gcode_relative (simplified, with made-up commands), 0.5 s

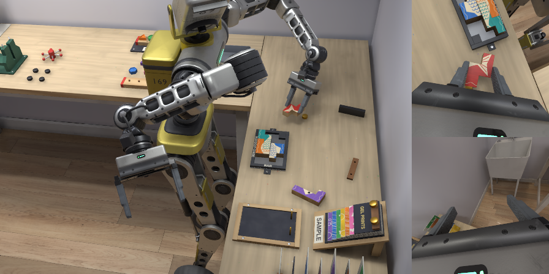R 83 -615 435, 45 -77 -46, -87 -50 -2, 110. L 346 163 84, -29 -45 -85, -84 54 0, 48. Base. Camera 380 -1206 1250, -20 69 -69, 98 21 -7

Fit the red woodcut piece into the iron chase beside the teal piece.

T2 G91 G1 X-19.4 Y-34.6 Z-0.5 A0.0 B0.0 C-20.8 S38.3
